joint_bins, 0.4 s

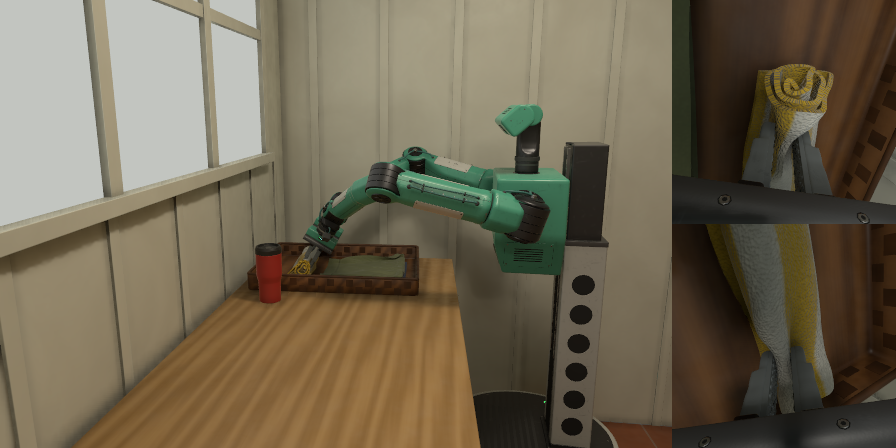R joints 106 20 -124 77 -94 48 -32, 792 -122 53, 49 4 -87, 87 7 49, 13. L joints 107 10 -124 75 84 -54 -14, 775 40 52, 50 3 -87, 86 7 50, 17. Torso joints 515. Base. Camera 225 1802 585, 24 -95 -21, -97 -24 -1

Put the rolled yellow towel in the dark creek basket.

129 130 124 137 116 123 142 23 127 130 129 136 114 127 141 29 128 128 128 128
